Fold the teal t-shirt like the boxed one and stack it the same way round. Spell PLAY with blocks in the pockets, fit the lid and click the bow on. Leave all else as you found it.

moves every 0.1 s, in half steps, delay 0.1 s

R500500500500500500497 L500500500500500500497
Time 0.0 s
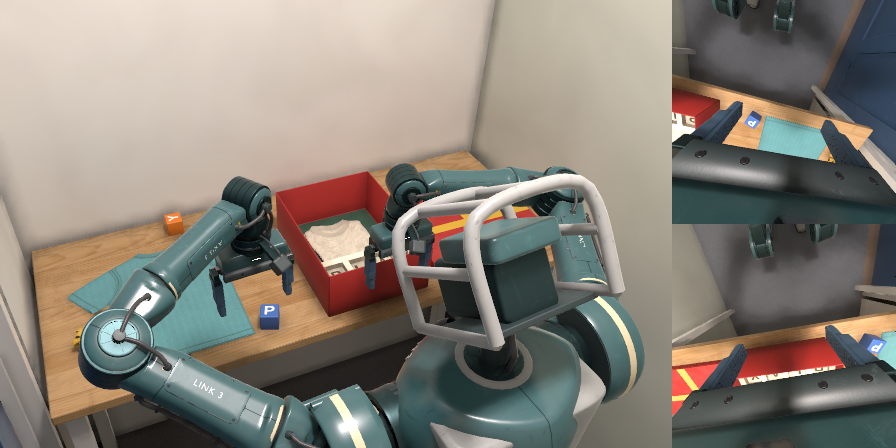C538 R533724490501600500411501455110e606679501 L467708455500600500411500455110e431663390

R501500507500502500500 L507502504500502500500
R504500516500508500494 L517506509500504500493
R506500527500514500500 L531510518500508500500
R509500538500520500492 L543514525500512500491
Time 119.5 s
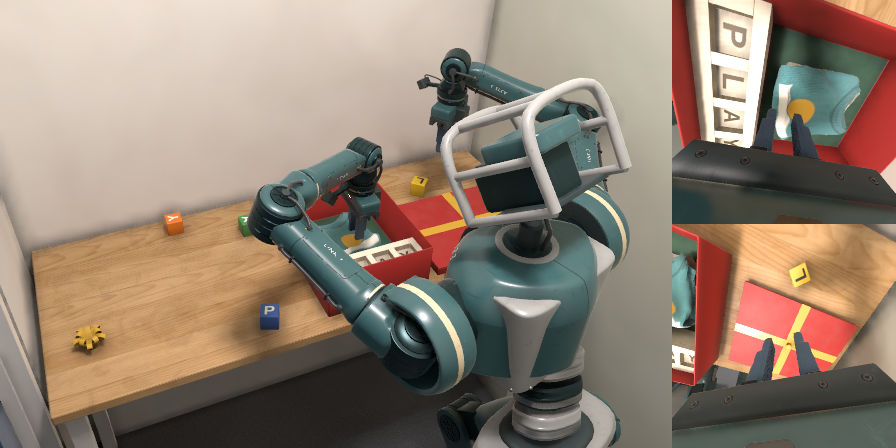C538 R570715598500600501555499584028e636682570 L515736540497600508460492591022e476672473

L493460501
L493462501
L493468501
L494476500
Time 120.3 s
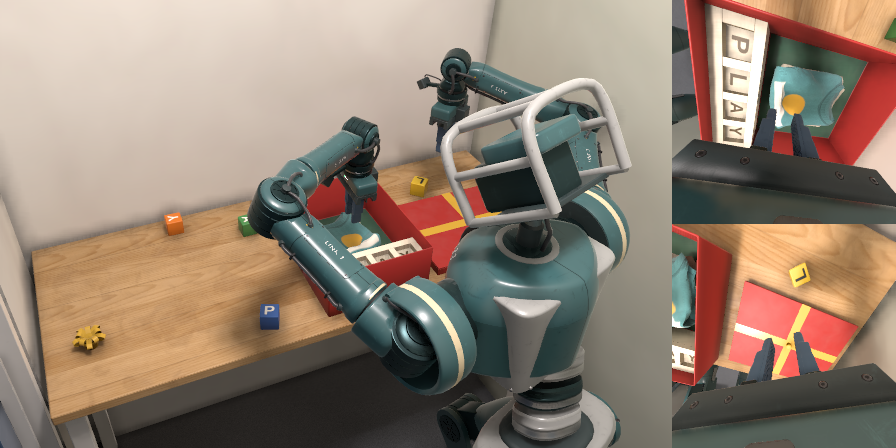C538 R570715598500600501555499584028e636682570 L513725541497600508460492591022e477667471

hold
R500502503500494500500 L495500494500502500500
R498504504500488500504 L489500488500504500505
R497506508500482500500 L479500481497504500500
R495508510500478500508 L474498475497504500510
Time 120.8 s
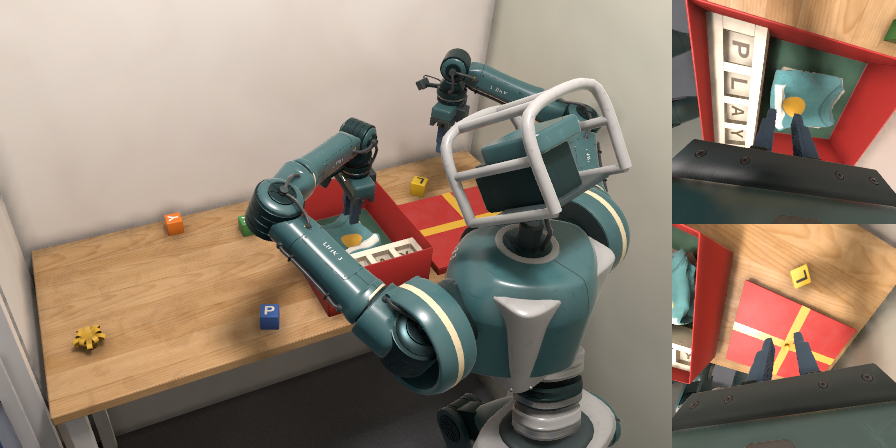C538 R569715599500600501550499587032e636682570 L511725539497600507461492592026e476667470

R495512513500470500500 L467498468497506500500
R495514515500464500504 L461498462497508500505
R494514517500462500500 L460500461497508500500
R492514518500462500504 L459500462497508500505
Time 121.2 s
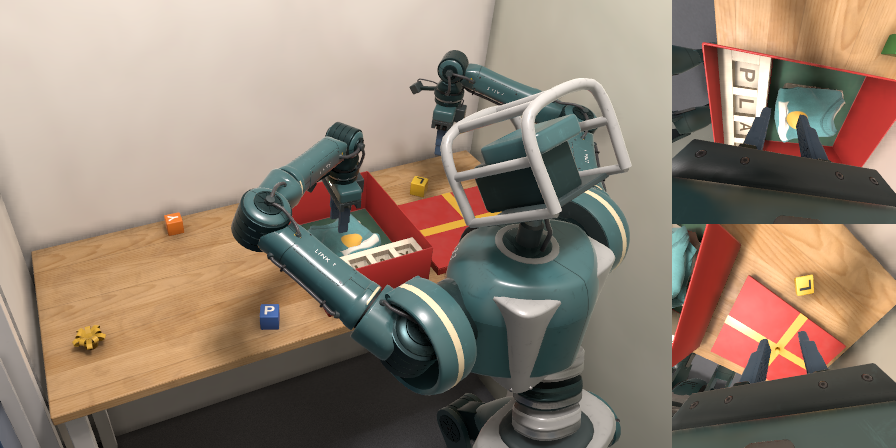C538 R569718602500600500529500596040e634683571 L504725532498600505466494594037e471668464

R494514520501462499500 L457498461496510498500
R495514518501462499503 L459498459496510498505
R495514515500462500500 L460498461497508500500
R494516517500462500504 L459498462497508500506e481500454
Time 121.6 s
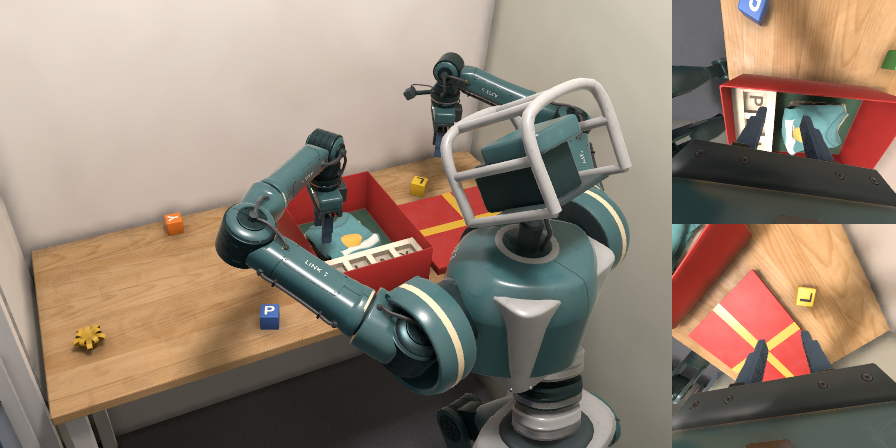C538 R567720605500600500506500600047e632684571 L496725525499600504471496596047e465669455

R494516517500462500500 L457498461496508498500
R494516517500462500503 L459500459496508498504
R494516517501462501500 L459502459497508500500
R494516517501462501500 L462504459497510500503
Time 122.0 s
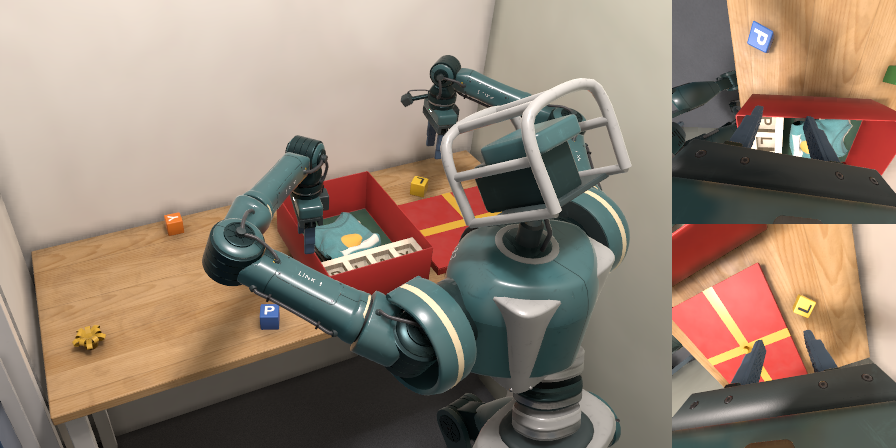C538 R566724609500600500474500597054e630685572 L486724516500600501477498597057e461670446

R494516514500462500500 L462506459497510500500
R494516514501462499505 L463510458497510500500
R494518514501462499500 L463516458500510500500
R494520517500462500500 L466520458500510500504
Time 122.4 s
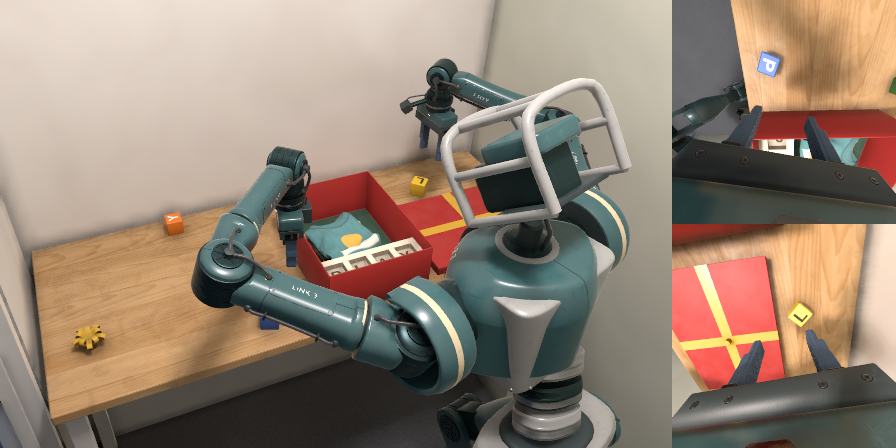C538 R565728612500600500449500586059e627687572 L478726508500600500485500599060e458673436

R494520517500462500500 L469522458500510500500
R495520515500462500504 L470526460497510500500
R494520514501462501500 L473532462499508501500
R494524514501462501500 L475540468500508500500
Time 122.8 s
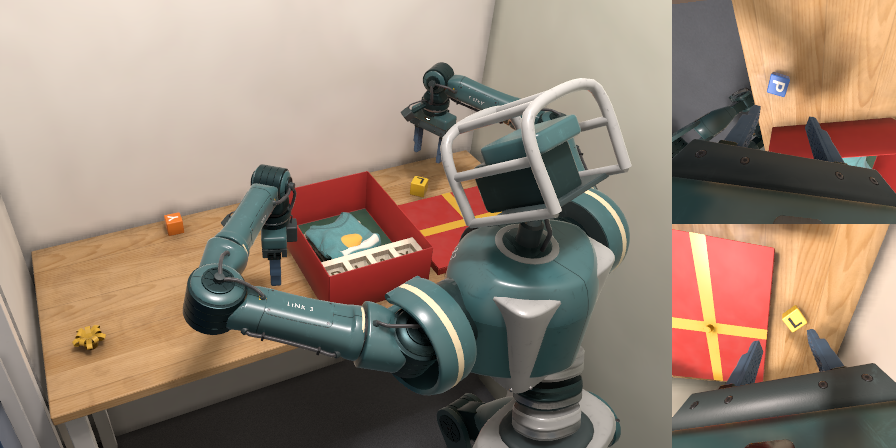C538 R564731615500600500430500572063e625688573 L473730500500600500491500600064e456677427

R494528514501462499500 L482548478
R494532514501462499503 L489552486500504500500e498514486
R494538514500466500500 L495550494
R495544510500472500500 L499542499
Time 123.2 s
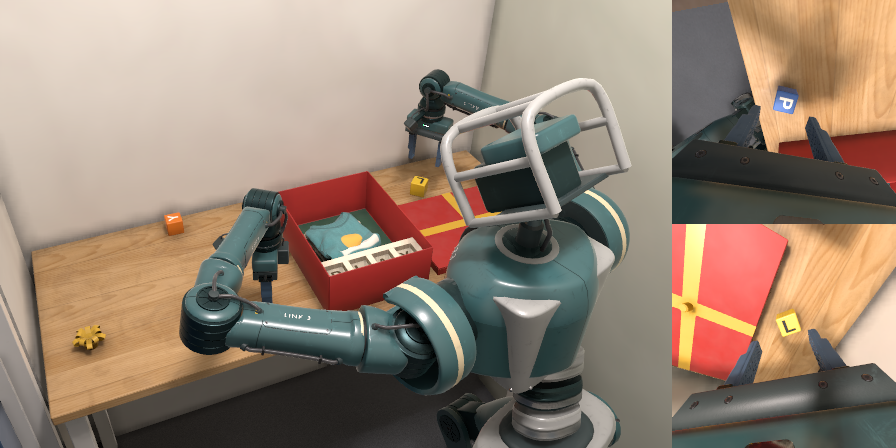C538 R563738618500600500412500547066e622691573 L468741495500600500495500600064e455681421

R497548506500484500500 L500538500
R499548501500494500500 L500530500
R501536501 L500522500
R500526500 L500516500
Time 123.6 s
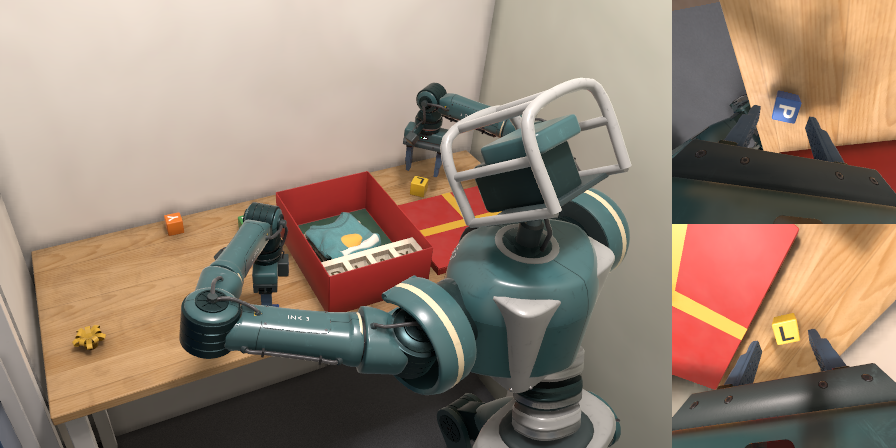C538 R562748619500600500407500537066e621695573 L468748495500600500496500600064e455684421

R500514500
hold
hold
hold
R499506501500500500497 L500506503
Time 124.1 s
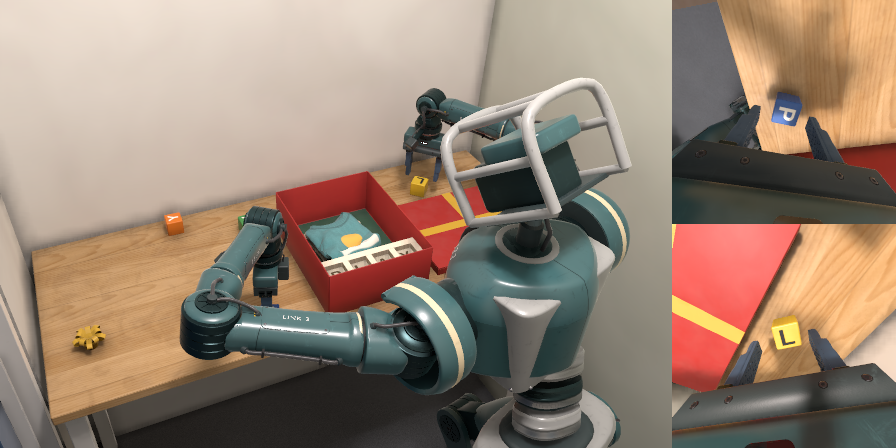C538 R562750619500600500407500537066e621696573 L468750495500600500496500600064e454685421

R497512503500500500493 L501514504500500500494
R496522504 L501524504
R496528504500502500496 L501528504499500499495
R497528503 L500528503
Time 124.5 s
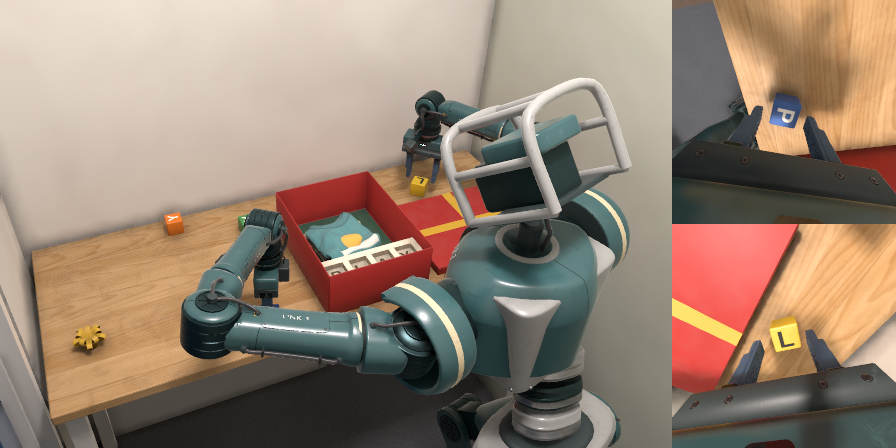C538 R562752620500600500407500537059e621697573 L469752495500600500496500600058e454686422

R500524503 L499522501
R500516500 L500516500
R500512500 L500512500
L500508500
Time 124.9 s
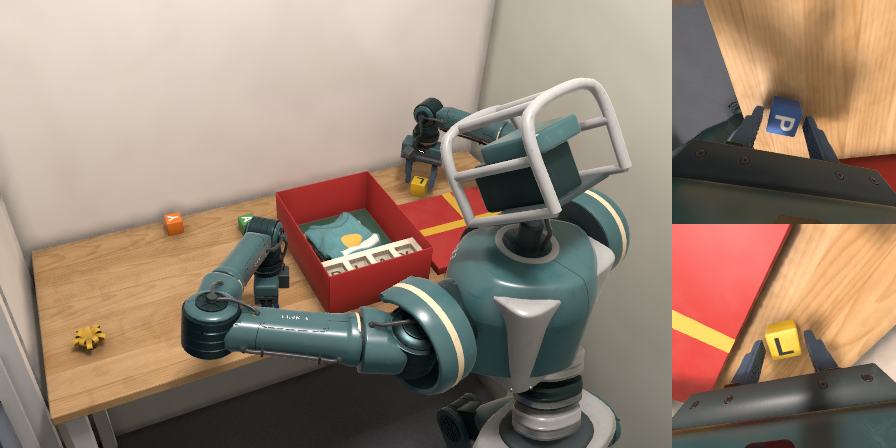C538 R562757620500600500408500538055e620699573 L469757496500600500496500600056e454687424

L500502500499500501497
L500500500499500501497
R500500500500500500493 L500500500501500501493
L500500500
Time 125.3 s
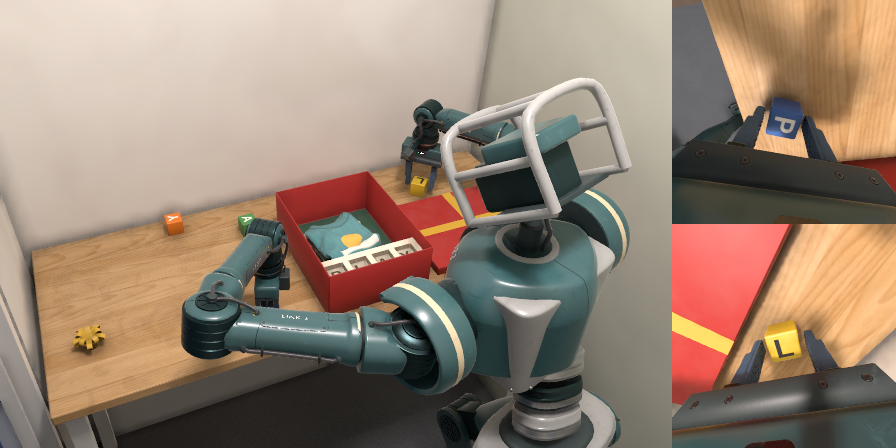C538 R562758620500600500408500538055e620700573 L469758496500600499496501600053e454688424

R500500500500500500493 L500500500500500500493
R500500500500500500493
R500500500500500500493 L500500500500500500493
R500500500500500500493
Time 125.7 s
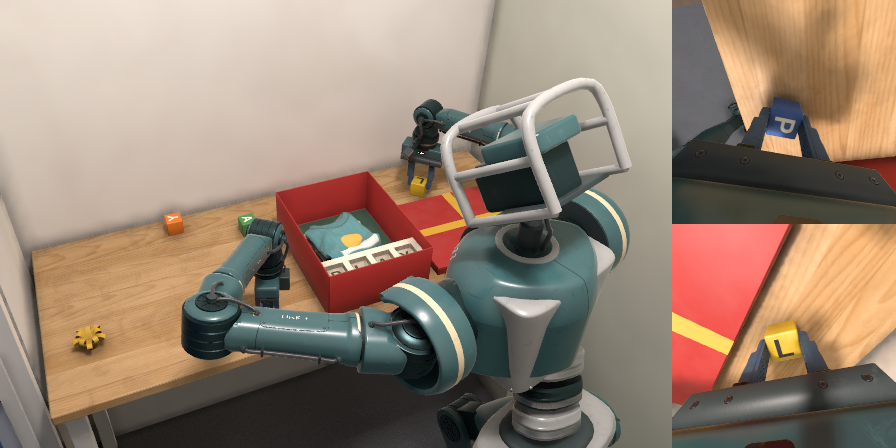C538 R562758620500600500408500538041e620700573 L469758496500600500496500600040e454688424

L500500500500500500493
hold
R500500500500500500493
R500500500500500500504
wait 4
R499488499500504500500 L500496500
R499472496500508500500 L500494500
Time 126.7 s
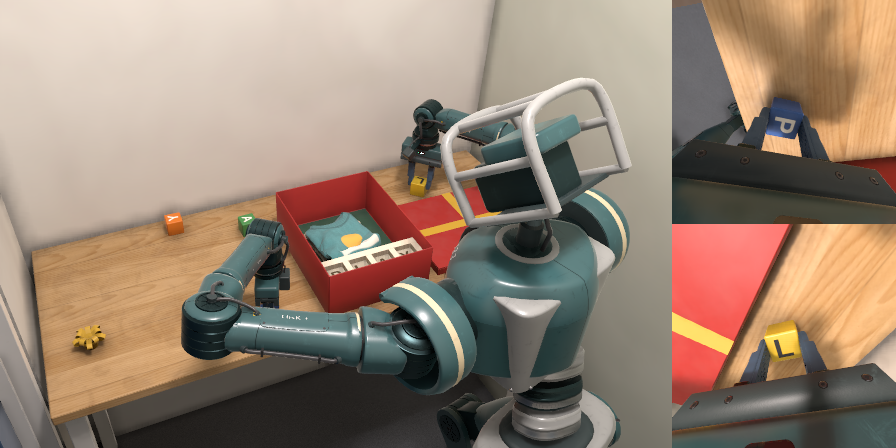C538 R562758620500600500408500538039e620700573 L469758496500600500496500600039e454688424

R499454493501512501500e506472500 L499490499e501498501
R496442490501518501500 L499486499500498500500e500494494
R494430479500528500500 L499482499e501490499
R488424467499534499500 L500480500501498499500
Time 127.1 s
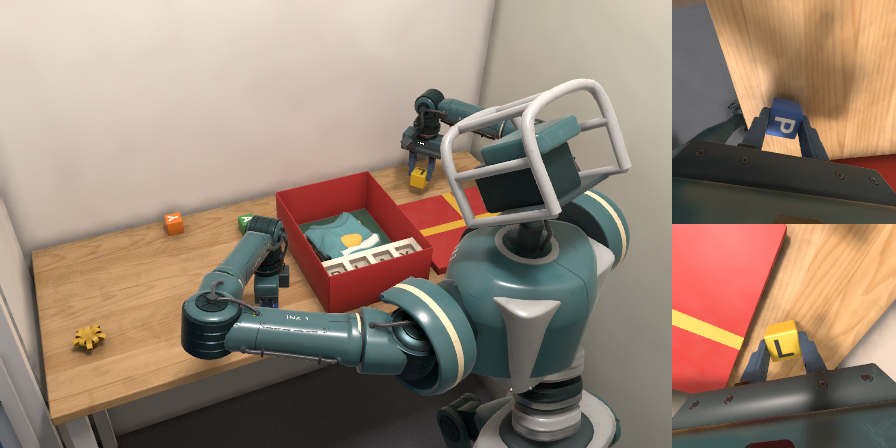C538 R561748618500600501412499548039e621695573 L468755496500600500495500600039e454687423

R484430457499538499500 L499480499500496500500
R480438450500538500500 L499478499500496500500
R480444447499538501500 L499478499
R479444446499540501500 L499478499500498500500
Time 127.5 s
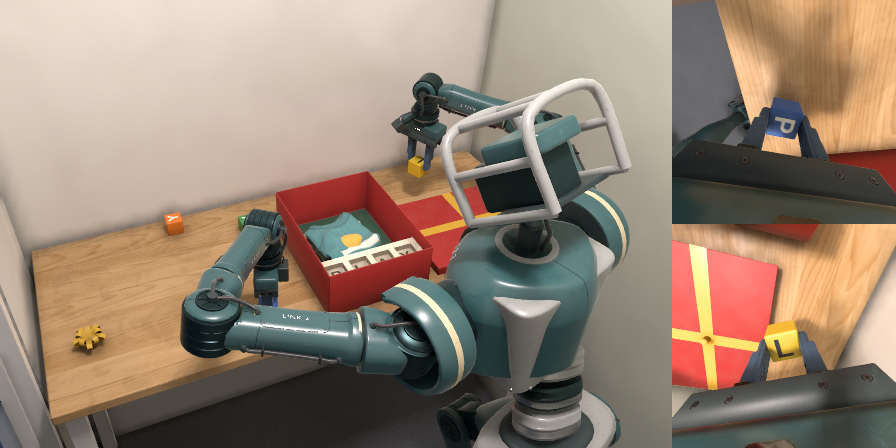C538 R558736611500600501426500567039e622689573 L468752495500600500493500600039e454685423

R479446446499540501500 L497478500500496500500
R479450443500540500500 L497478500500496500500
R477458444499538499500 L499480499500496500500
R476464440497538500500 L497480497500496500500
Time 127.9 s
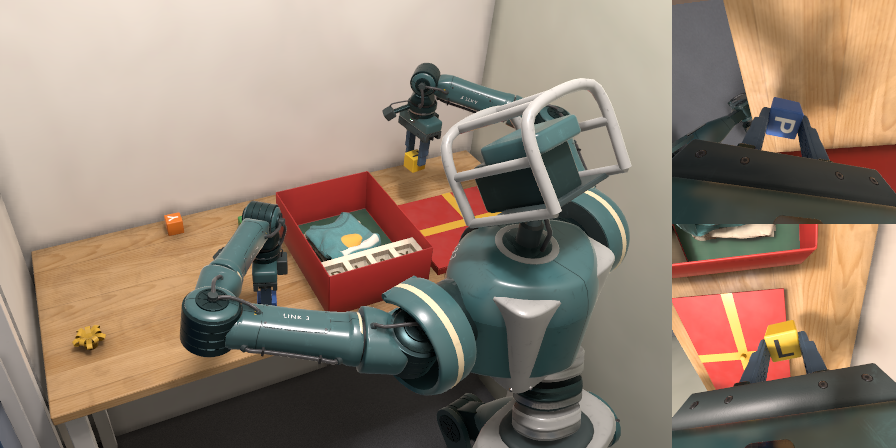C538 R553725599500600501448499586039e622684572 L468747495500600500491500600039e455684422

R475474441499540501500 L497480497500494500500
R475480438500540500500 L496478498500494500500
R473488437500540500500 L496478498500494500500
R471494434499540501500 L496478498500494500500
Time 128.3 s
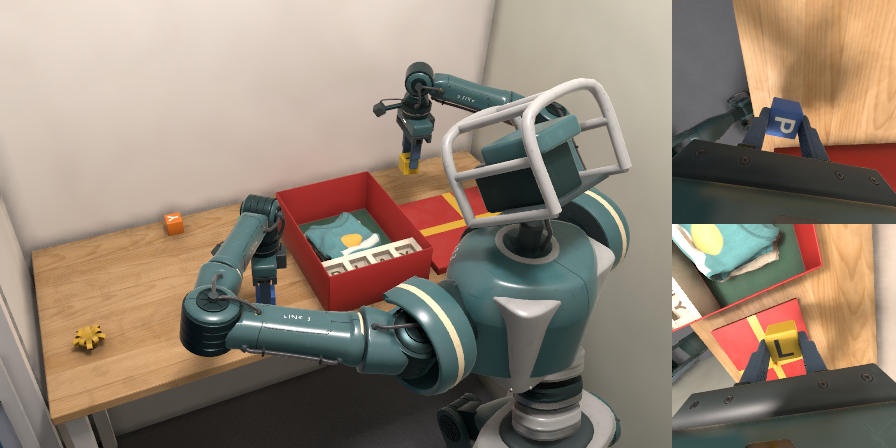C538 R547718586500600501477499597039e619681572 L467742495500600500487500599039e455683421

R472500433499540501500 L497478497500494500500
R472500436497540500500 L497480497500494500500
R472500436499540499500 L496480496501494499500
R471500434500538500500 L496480496500494500500
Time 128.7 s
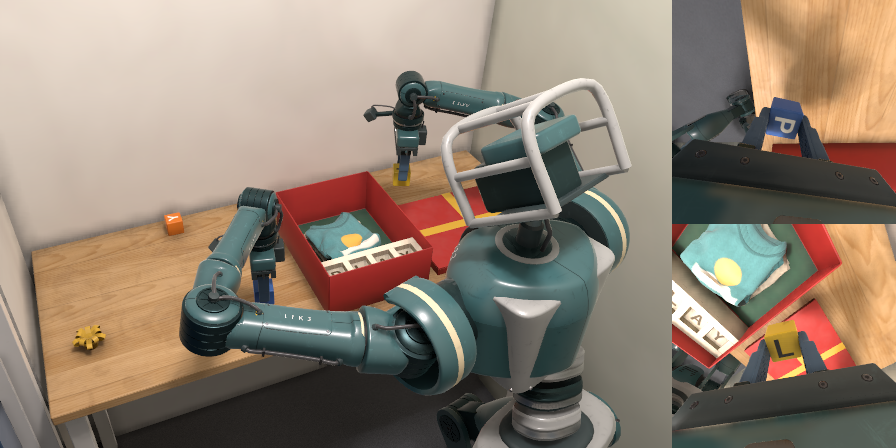C538 R541718572500600500506500600039e615680571 L466738494500600500482500598039e455681420

R472500433500538500500 L494480497500494500500
R472500433499540501500 L496478498500494500500
R472500433499540501500 L494478497500492500500
R471500434499540501500 L495480494500492500500
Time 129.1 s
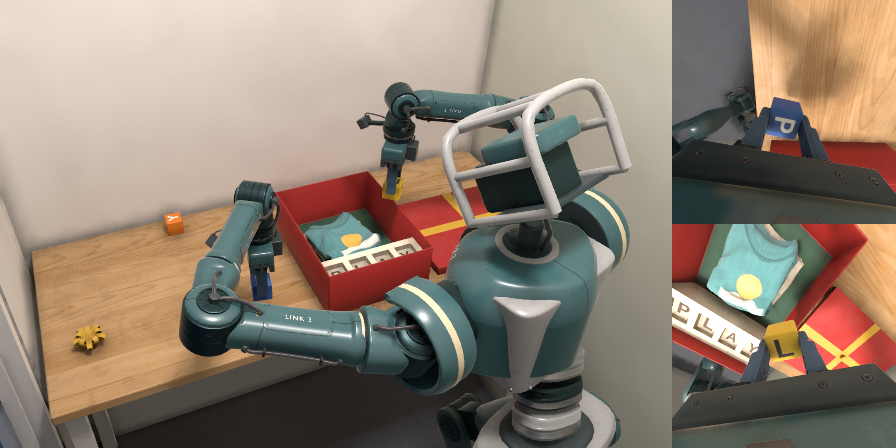C538 R536718560500600501530499595039e609678570 L465734494500600500478500598039e455680419

R471500434499540499500 L496480496500494500500
R471500434499540499500 L494480497500494500500
R472500433500540500500 L494480497500492500500
R472502433499540501500 L496480496500492500500
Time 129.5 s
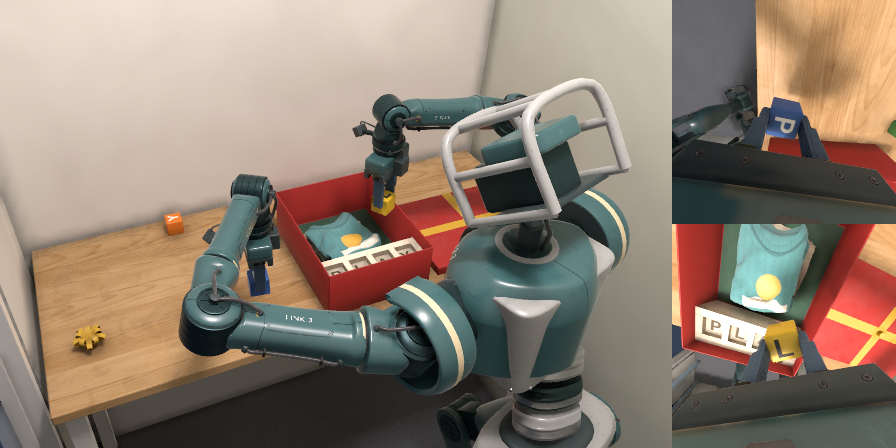C538 R529718544500600500559499581039e600675567 L464730493500600500473500596039e456679418

R472502436499538501500 L496480496500492500500e503488494
R472504436500540500500 L494480497500492500500e503488497
R473506437500540500500 L494478497500492500500e503490497
R475512438499538501500 L494478497500494500500e503490497
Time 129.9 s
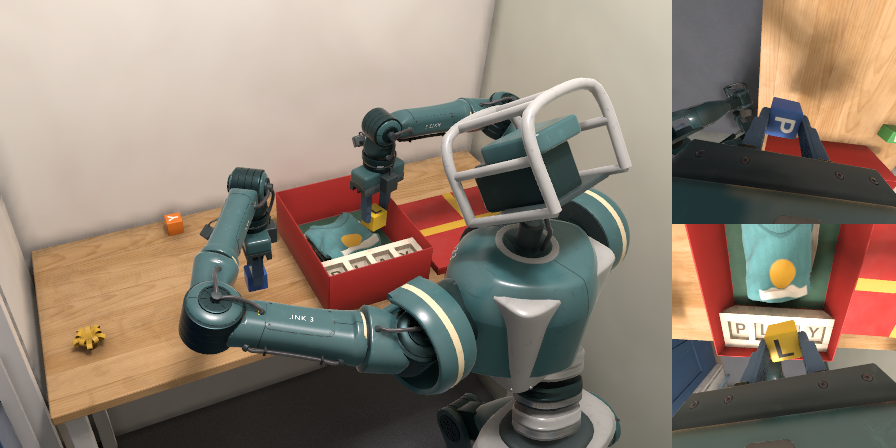C538 R523719531500600501579499561039e591672563 L463725492500600500467500594039e456677418

R477520447499534501500 L496482496500494500500e501494499
R481530457500530500500 L497484497500494500500
R488540473500520500500 L497488497
R495544489500510500500 L497488500500496500500
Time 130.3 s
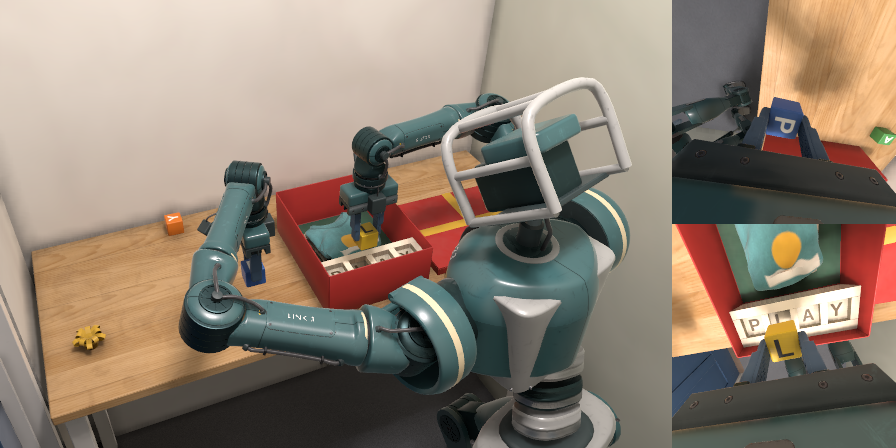C538 R519722521500600501590500543039e583671559 L462722492500600500463500593039e456676417

R500536497 L499492499
R499528499 L499494499
hold
R500504500
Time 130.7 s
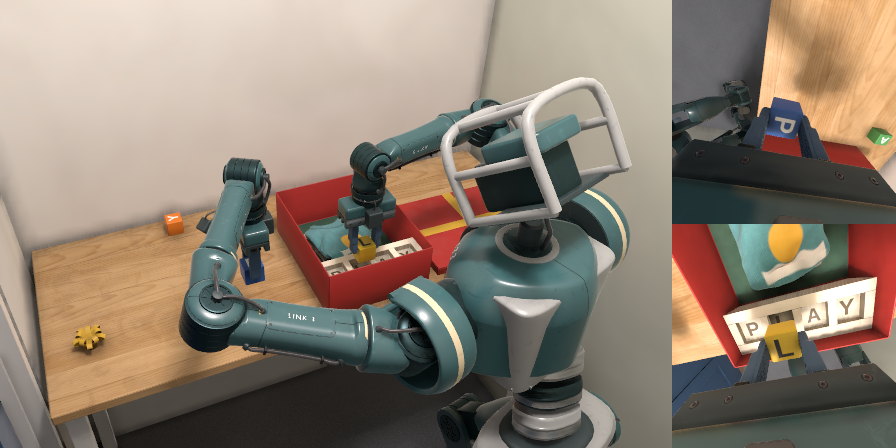C538 R518730520500600501592500539039e582674559 L462720491500600500462500592039e457675417

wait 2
R499504501
R497510503
R498516504497498500500
R497518506
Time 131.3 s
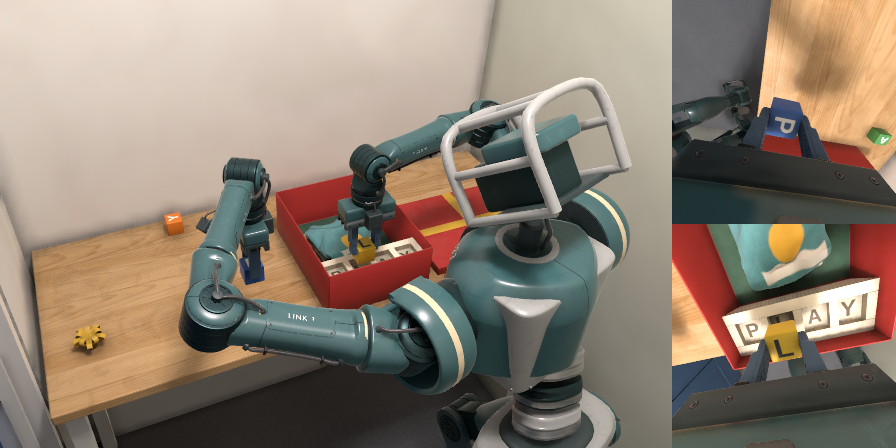C538 R518731520500600501592500539039e582675559 L462720491500600500462500592039e457675417

R498516504
R499514501
R500512500
R499508501
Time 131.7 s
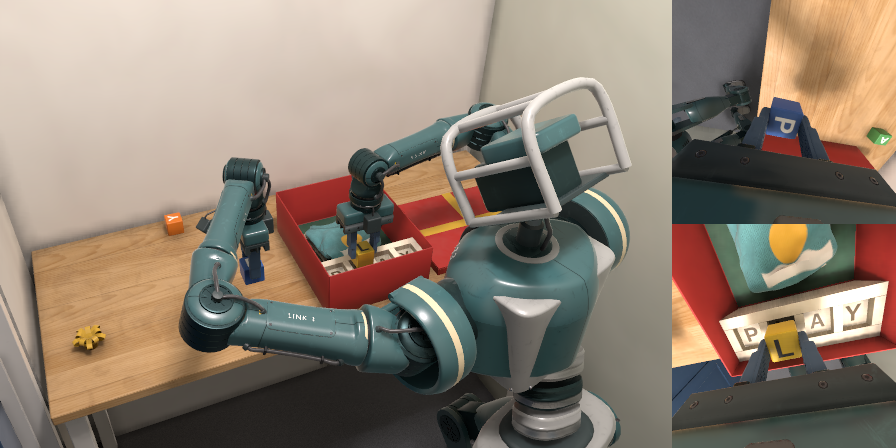C538 R517735521500600500592500540039e582677560 L462720491500600500462500592039e457675417

hold
R500500500
hold
hold
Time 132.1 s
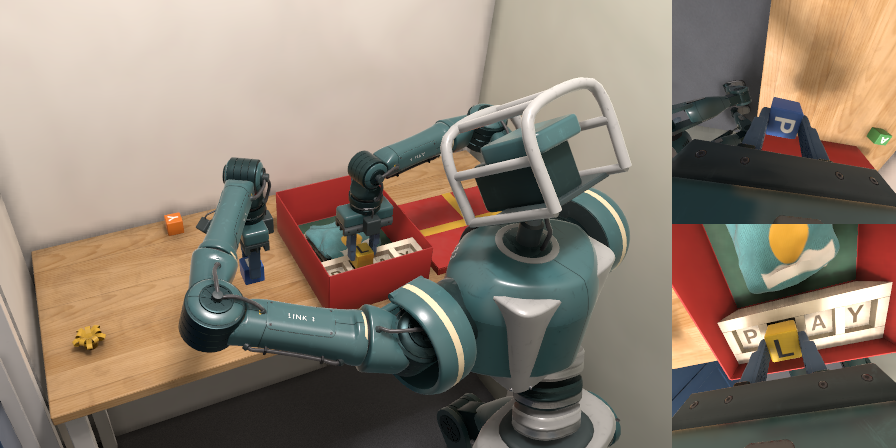C538 R517736521500600500592500540039e581678560 L462720491500600500462500592039e457675417

R500500500
R500504500
R500508500
R500510500
R500508500
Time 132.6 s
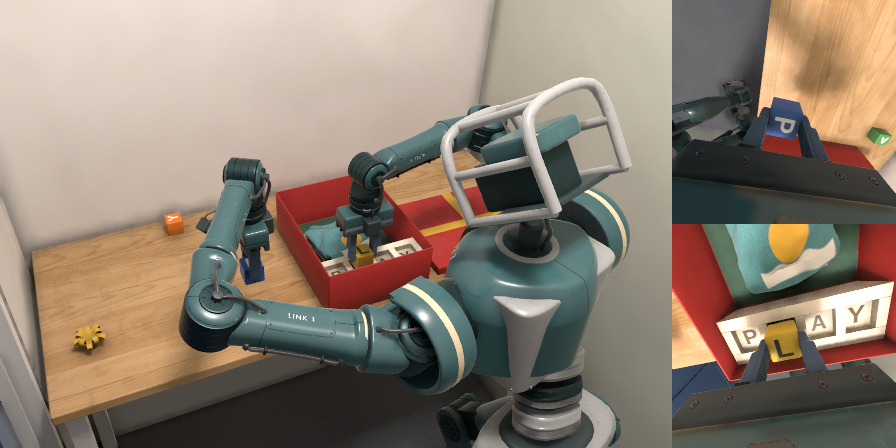C538 R517736521500600500592500540039e581678560 L462720491500600500462500592039e457675417

R500508500
R500510500
R500510500
R500510500
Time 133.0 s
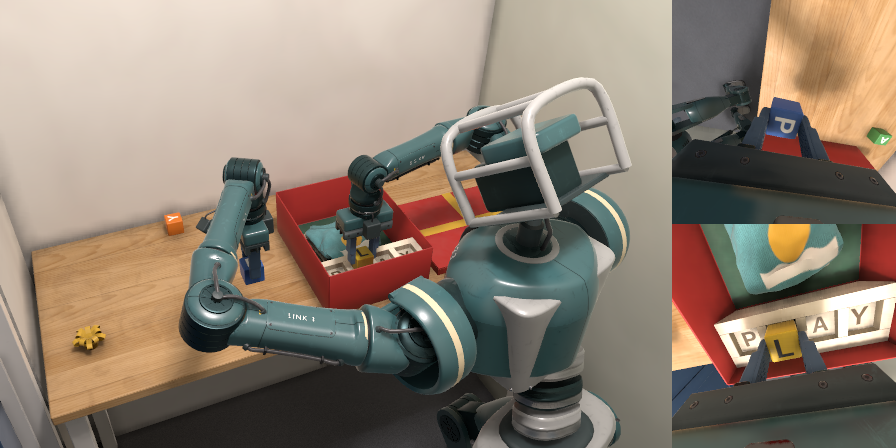C538 R517739521500600500592500540039e581679560 L462720491500600500462500592039e457675417

R500510500
R500510500
R500500500
hold
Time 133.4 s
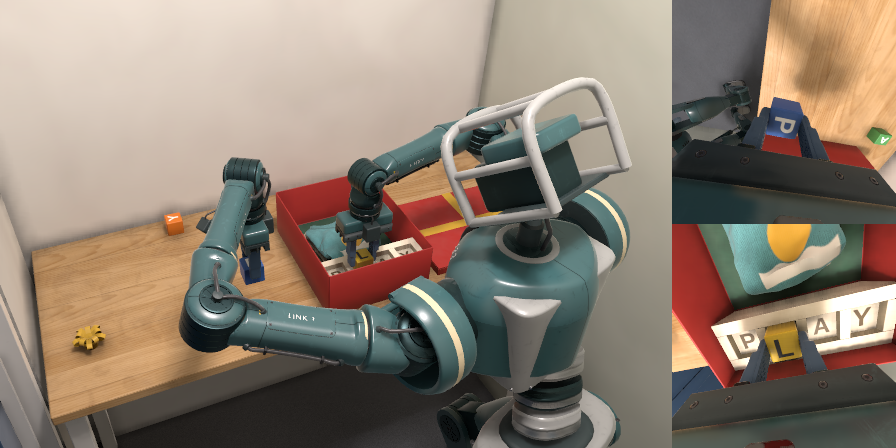C538 R517740521500600500592500540039e581680560 L462720491500600500462500592039e457675417

hold
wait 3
R500500500500500500511
hold
hold
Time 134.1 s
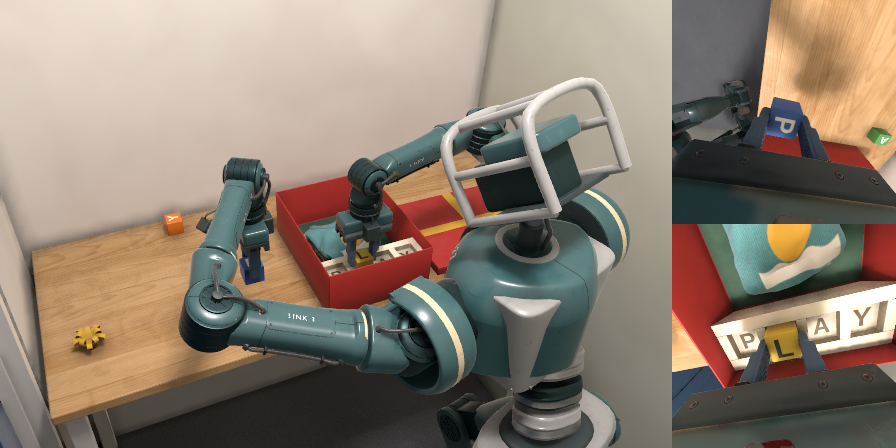C538 R517740521500600500592500540043e581680560 L462720491500600500462500592039e457675417

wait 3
R500496500 L501500501
R500488500 L506500503
R500474500 L511500506
R500460500 L518500510
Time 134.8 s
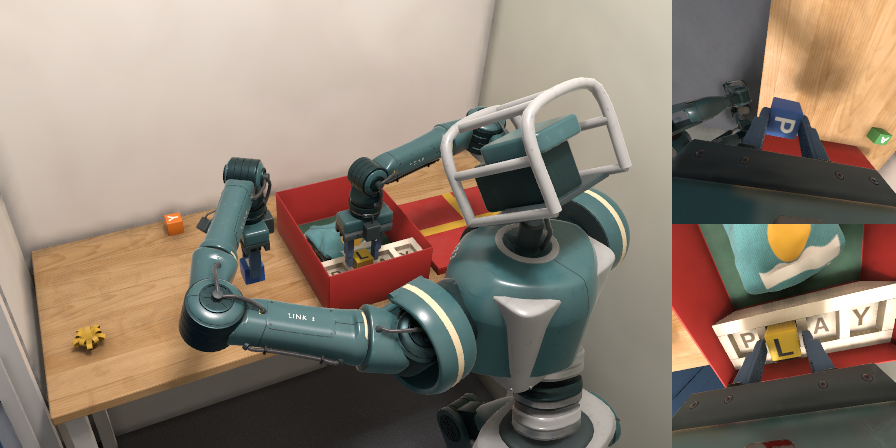C538 R517739521500600500592500540050e581679560 L462720492500600500462500592039e457675417

R501448501 L525500515
R505434509 L532500519
R512434522500498500500 L536500521
R520448544500494500500 L539500521
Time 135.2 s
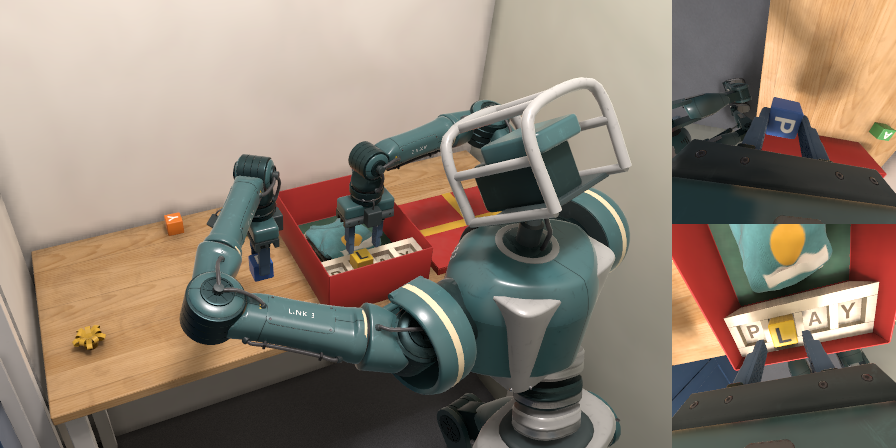C538 R518731521500600500592500540050e582675560 L466720494500600500461500592039e457674420

R528472564500492500497 L540498522
R535490575500490500500 L539500524
R536498576500490500500 L539500524
R536502576501490499500 L539500521500498500500
